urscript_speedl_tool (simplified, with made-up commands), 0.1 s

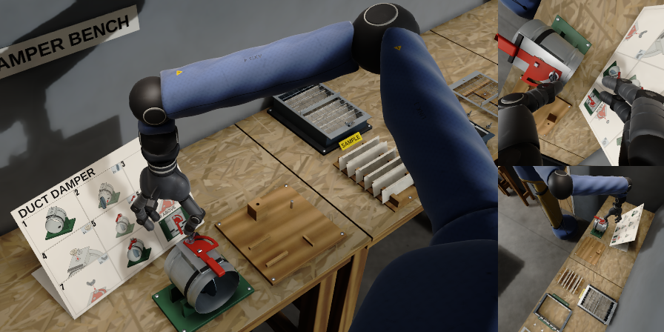R -175 987 860, 0 100 0, -95 0 31, 66, tips 0 -43 174, 15 46 176, -15 46 177. Base. Camera 2086, 0 68 73, 100 0 0

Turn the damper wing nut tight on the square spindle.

speedl(in_tool([0.000, 0.000, 0.000, 0.00, 0.00, 0.00]), a=5)
rq_move(117)
set_thumb([0.000, 0.000, 0.000])
set_index([0.000, 0.000, 0.000])
set_middle([0.000, 0.000, 0.000])
set_base([0.000, 0.000, 0.00])
